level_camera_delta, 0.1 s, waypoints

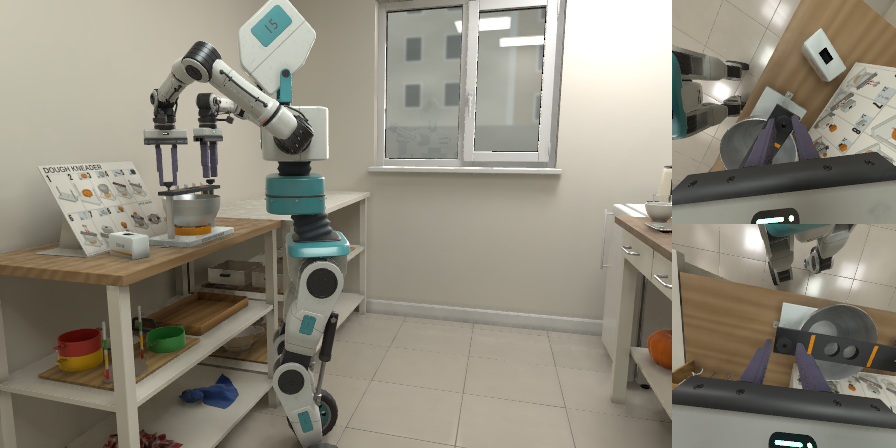R -461 111 1870, 0 100 1, -28 1 -96, 44. L -537 122 1630, 1 100 0, -93 1 -38, 29. Base. Camera 1189, 0 16 99, 100 0 0

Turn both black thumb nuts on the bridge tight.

R500520500499501500500 L500509500500501501490 B500500500
